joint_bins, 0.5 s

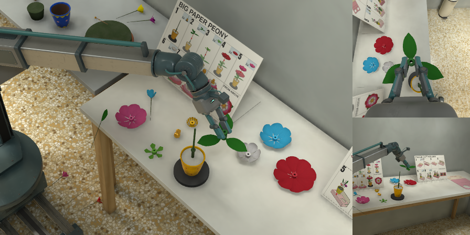R joints -28 101 189 214 -20 -63 -151, 952 399 287, 67 2 -74, 2 -100 0, 17. Torso joints 577. Base. Camera 1592 -479 1710, -43 45 -79, 70 72 3

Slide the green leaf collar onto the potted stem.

130 132 111 111 138 128 112 34 128 128 128 128
